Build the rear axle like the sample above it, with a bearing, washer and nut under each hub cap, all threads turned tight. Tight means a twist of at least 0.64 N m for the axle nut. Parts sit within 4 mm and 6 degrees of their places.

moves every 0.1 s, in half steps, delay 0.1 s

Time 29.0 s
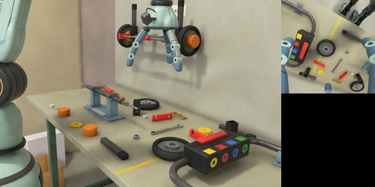C515 R510522428500600500446499584142t500418647i571541647m429541647e425445424

hold
B500501500
B500505501
B499511502
B498517503
B498521504
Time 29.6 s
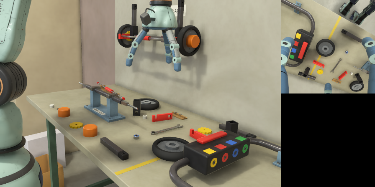C515 R509522430499600501446499584142t500418647i571541647m429541647e424445426

B498525505
B497529506
B497532507
B497534507
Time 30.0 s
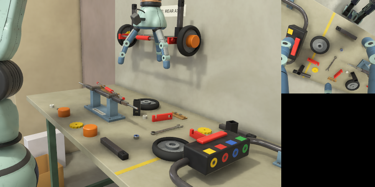C515 R501522442499600501445499583142t500418647i571541647m429541647e415445437

B497536507
B497536507
B497535507
B496535507
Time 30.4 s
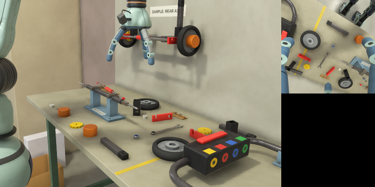C515 R492522455500600500443499582142t500418647i571541647m429541647e407445447

B497532506
B497529506
B498526505
B498523504
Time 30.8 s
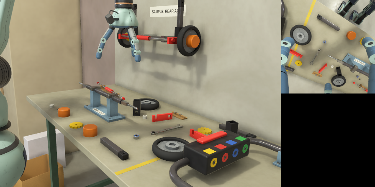C515 R482522468500600500441499581142t500418647i571541647m429541647e398445458

B498519504
B499513503
B500508502
hold
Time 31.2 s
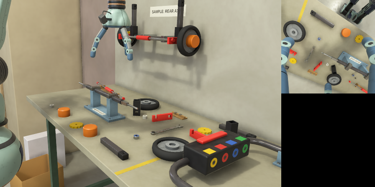C515 R476522476500600500440500580142t500418647i571541647m429541647e392445465

hold
hold
hold
hold
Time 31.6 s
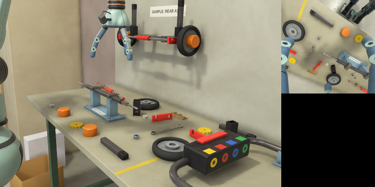C515 R476522476499600500440499580142t500418647i571541647m429541647e392445465

R500502500
R500512500e500512500
R500528500e500528500
R499542499e501540501
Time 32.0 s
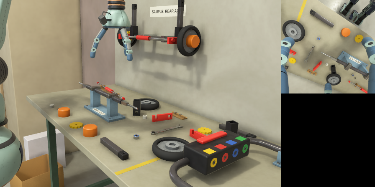C515 R476523476500600500440499580142t500418647i571541647m429541647e392446465

R499546499e501540501
R501550501e503540503
R501544501e501540501
R500536500e499540501
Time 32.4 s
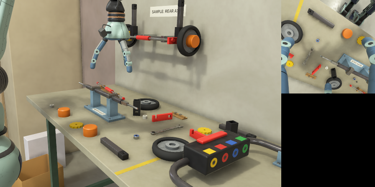C515 R476534476499600500440499580142t500418647i571541647m429541647e392454466

R500526500e497538503
R500510500
hold
hold
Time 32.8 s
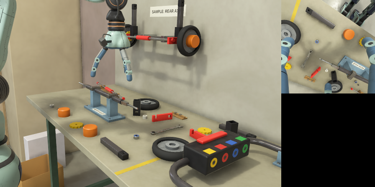C515 R476539476499600500440499580142t500418647i571541647m429541647e392462466

hold
hold
R506510525500512500500t500507500i494497500m506497500
R514522552500526500500t500512500i490494500m510494500
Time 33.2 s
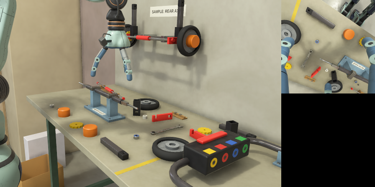C515 R476539476500600500440499580142t500418647i571541647m429541647e392461466

R519532576500536500500t500511500i490494500m510494500
R526538590500542500500t500509499i491495499m509495499
R527542597501546499500t500506500i491495500m509495500
R527542597501546499500t500505500i490495500m510495500
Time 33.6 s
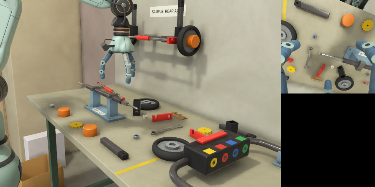C515 R480545491499600500462500593122t500431647i559534647m441534647e399464469

R526542598501548499500t500506500i490494500m510494500
R526540595501548499500t500507500i490494500m510494500
R526542595503548500500t500508500i490494500m510494500
R527544594503546500500t500508500i490494500m510494500
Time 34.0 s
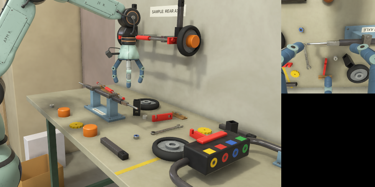C515 R486554513500600499498501600099t500439647i548528647m452528647e410470477

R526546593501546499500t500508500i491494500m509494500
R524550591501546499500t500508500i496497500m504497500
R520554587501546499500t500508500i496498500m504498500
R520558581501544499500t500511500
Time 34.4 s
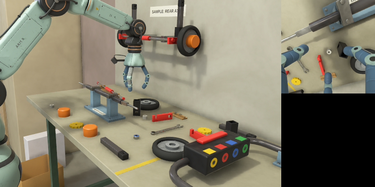C515 R492565533500600499533501595076t500448647i538521647m462521647e421480488

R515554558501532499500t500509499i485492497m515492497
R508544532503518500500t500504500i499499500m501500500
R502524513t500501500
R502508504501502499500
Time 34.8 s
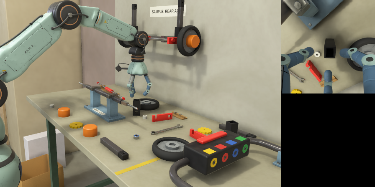C515 R495576546500600499555501584057t500459646i529517646m471517646e428490497

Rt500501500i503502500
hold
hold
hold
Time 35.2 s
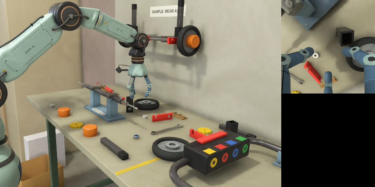C515 R495577547500600500555500583066t500459647i535520647m465521647e428491497

hold
R482494513500496500500
R466490528500492500500
R456488547500490500500
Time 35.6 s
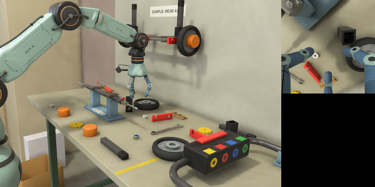C515 R494576548500600500554500584066t500459647i535520646m465521647e427490497

R458490557500488500500
R470502546
R484516526500496500500
R493516510
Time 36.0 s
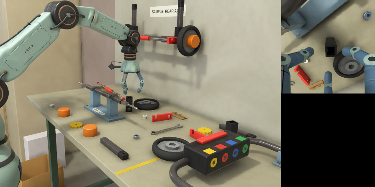C515 R485575558501600500548500588066t500459647i535520646m465521647e423490501

hold
hold
hold
R501516499501498501500
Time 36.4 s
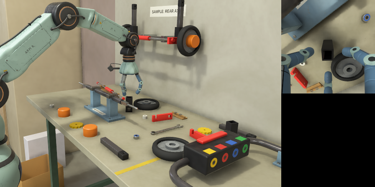C515 R484577559501600500547500588066t500459647i535520646m465521647e423491502

R501534499
R501544499500498500500
R501542499
R500534500
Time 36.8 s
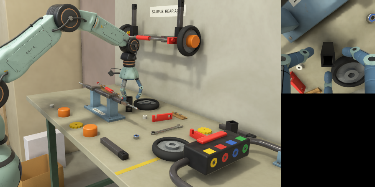C515 R484584559500600500546500589066t500459647i535520646m465521647e425492503

R500526500
R500514500
hold
hold
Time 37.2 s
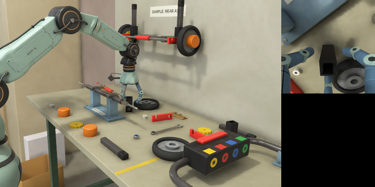C515 R484589559500600500546500589066t500459647i535520646m465521647e426494504

Rt500505500i496498500m504497500
hold
Rt500505500i496498500m505497500
Rt500505500i496498500m505497500
Rt500505500i496498500m505497500
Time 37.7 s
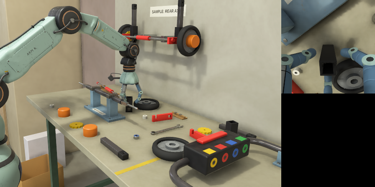C515 R484589559500600500546500589056t500464647i532518647m469518647e426494504

Rt500505500i496497500m505497500
Rt500505500i496497500m505497500
Rt500505500i496498500m505497500
Rt500505500i496498500m505497500
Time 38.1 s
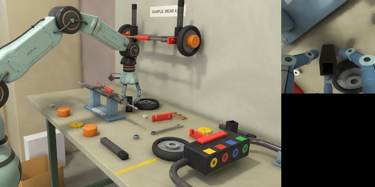C515 R484589559500600500546500589044t500471647i527515646m475515647e426494504

Rt500505500i496498500m505497500
Rt500505500i496498500m505497500
Rt500505500i496498500m505497500
Rt500501500i499499500m501500500
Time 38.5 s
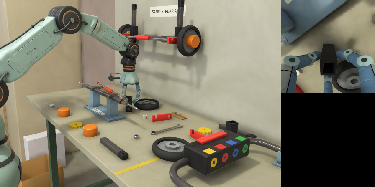C515 R484589559500600500546500589034t500476647i523514647m480512647e426494504

Rt500508497i490494496m511494495
Rt500516492i479487489m521488488
Rt500524487i471483481m529483480
Ri472483482m526484482
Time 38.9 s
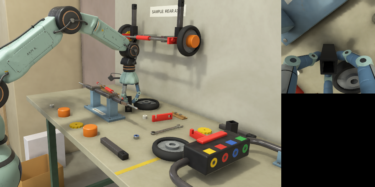C515 R484589559500600500546500589028t500478646i521513646m484510646e426494504

Rt500523488i472482482
Rt500523488
Rt500524487i472481481m526485482
hold
Ri472480480m526484481
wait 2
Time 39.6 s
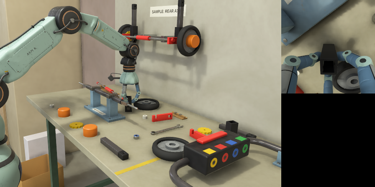C515 R484589559500600500546500589026t500479646i520513645m485509645e426494504

hold
hold
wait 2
R500476500i472479480m526485482
R497452503
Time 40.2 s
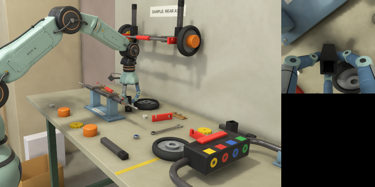C515 R484588559500600500546500589026t500479646i520513645m485509645e426494504

R483444512500496500500
R467448524500492500500
R445456541500488500500
R428464553499484501500t500525486i472479480m525484483
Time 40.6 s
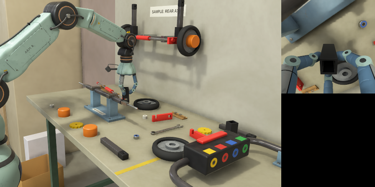C515 R479577563500600500542499591026t500479646i520512645m485509645e422490503

R423468559499482501500
R424468558500484500500
R424468558500484500500
R424468558500482500500
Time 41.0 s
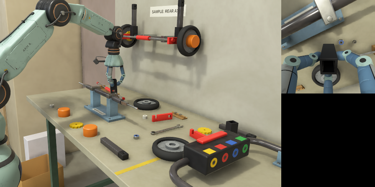C515 R462569576500600500530500595026t500479646i521512645m485509645e414487506

R423468559501482501500
R423468559501482501500
R423468559500482500500i472478479m524484483
R421470558500482500500
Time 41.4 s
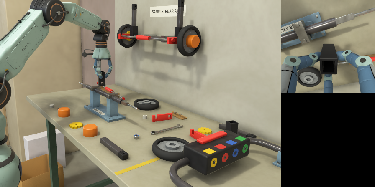C515 R445562589501600500517500599026t500479646i521512645m485509645e407487511

R421476558501482501500
R420480556501484501500
R420488556499484501500m523485484
R416494558500482500500
